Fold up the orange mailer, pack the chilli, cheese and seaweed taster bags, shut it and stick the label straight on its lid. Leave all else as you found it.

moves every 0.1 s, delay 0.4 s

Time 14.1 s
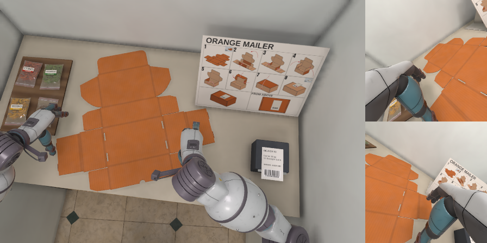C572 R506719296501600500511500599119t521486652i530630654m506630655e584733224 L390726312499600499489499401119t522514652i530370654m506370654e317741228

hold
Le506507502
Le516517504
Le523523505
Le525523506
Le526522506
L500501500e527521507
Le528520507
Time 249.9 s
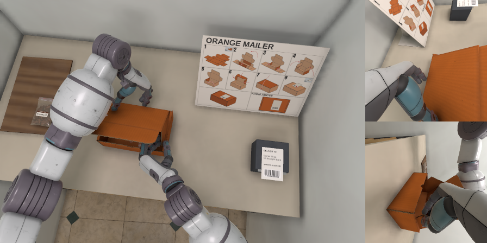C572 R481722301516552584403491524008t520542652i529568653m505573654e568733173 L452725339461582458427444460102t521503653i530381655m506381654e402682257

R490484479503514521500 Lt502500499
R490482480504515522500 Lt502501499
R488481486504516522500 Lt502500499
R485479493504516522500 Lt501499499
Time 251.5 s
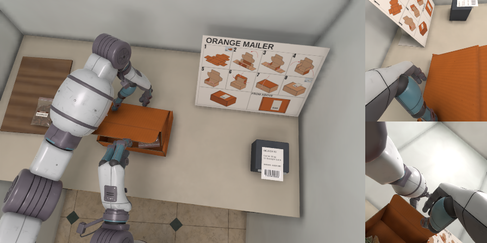C572 R456686289513558581498419559015t521540653i529576654m505576655e493763165 L452725339460582458427444460100t520501654i530381655m506381654e403681257

Lt499496501
R500500501 Lt497493502
R500501502t500504500i500498500m500496500e505499503 Lt496495502
R501503503t500505500i500496500m500495500e512499505 Lt495495502
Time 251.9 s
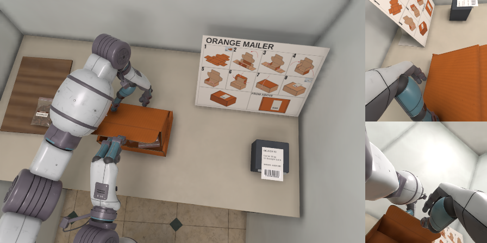C572 R454683290513557581509418557015t521540653i529576654m505576655e484762168 L452725339461582458427444460104t524506652i530381655m506381654e402682257

R502504505m500494500e516499506 L501501501500499500500t497498501
R502504505t500504500i500496500m500494500e518498507 L501502501t499501500
R501505505499499500500t500504500i500496500m500494500e518498507 L501501501501499500500t503504498
R501507507t500504500i500496500m500494500e518498506 L501501500501498500500t506502498
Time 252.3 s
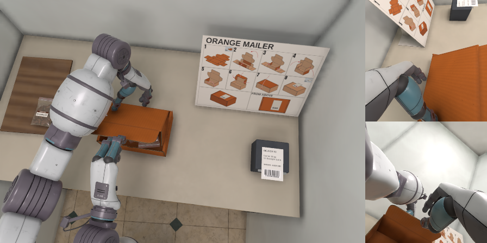C572 R453683291513557581509418557013t521541653i529575654m505574655e485762169 L452725339461582458427444460100t520501654i530381655m506381654e402682257

R501508508t500504500i500495500e518498506 L500501500t510497498
R501508508t500504500i500495500e517498506 Lt510493499
R501511504501500500500t500502499i500499499m500499499e521499500 Lt507497500
R499518496504500500500t501505498i500497498m500497498e529502490 Lt502505500
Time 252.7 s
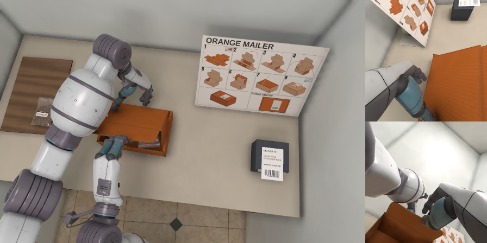C572 R454685293513558581509418557002t521547653i529570654m505567655e493761172 L452726340461582458428444458101t519502654i530381655m506381654e403681257

R498526491506500499500e535504482 Lt497512499
R498528489506500499500m501496499e536503480 Lt491511499
R498528491507499499500e531502479 Lt490507499
R499530494507499499500e521504474 Lt496498501i502502500
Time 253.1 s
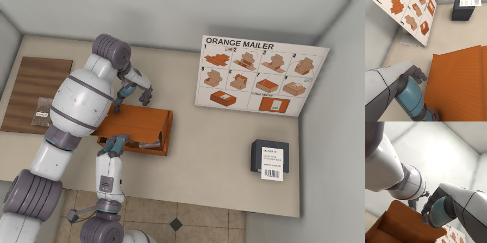C572 R455689295513556582509417556000t521550653i529566654m505565655e501760174 L452725339461582458428444458097t527499652i530381655m506381654e403681257

R500532497507500499500e511506472 Lt501494502i503505501
R501531502508500499500e508504475 Lt503493501i504508501
R501532508509500498500e507503480 Lt503495501i505515503
R502532513509500498500e506502487 Li506516503
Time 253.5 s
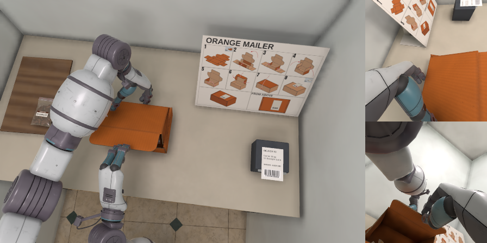C572 R454699290514547587507412547000t521550653i529565653m506564654e515761165 L452726340462582458429445457111t518511651i528378654m506381654e402682256

R503531516507499499500e506500494 Li507516503
R503526517506499500500e505498501 Li505515502
R503519518501500500500 Li501511502
R503512518494500501500t501506499i500499500m500500499 Li497504501
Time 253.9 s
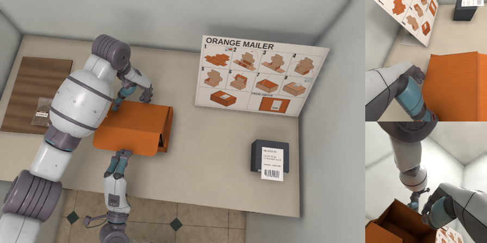C572 R454711290515535592505406535000t521549653i529565653m506563654e519763155 L452725340462583458429445456104t521504653i530377654m506381654e402682256

R503505518488500502500i500498500 Li492494499
R503501518484500503500t501506498i500497499m500500499e493497520 Li492487497
R501499514485500503500t501507498i500496499m500498500e501494525 L500502500i492487496
R500500507491500501500t501508497i500495498e504495516 L500507500i498490497
